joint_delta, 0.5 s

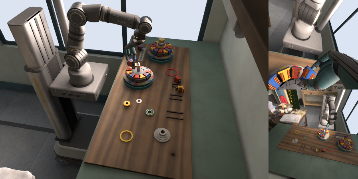R joints 13 7 20 98 5 98 -138, 362 26 124, 14 -28 -95, -84 48 -26, 17, tips 12 18 104, 12 58 105, 5 37 53. Torso joints 447. Base. Camera 546 -849 765, -13 71 -69, 98 18 0

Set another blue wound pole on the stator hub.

R498509501510500487497485t501518495i503483495m500500500 B500500500
